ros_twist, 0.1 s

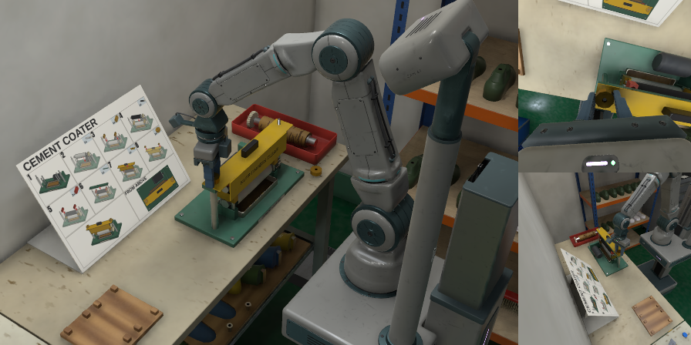R 483 57 178, 0 0 -100, 34 -94 0, 33. Base. Camera -352 1030 1208, 46 -64 -62, -81 -59 1

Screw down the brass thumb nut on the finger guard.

twist: {linear: {x: 0.000, y: 0.000, z: 0.000}, angular: {x: 0.04, y: 0.00, z: -2.19}}
gripper: {position: 0.025}
cmd_vel: {linear: {x: 0.000, y: 0.000}, angular: {z: 0.00}}
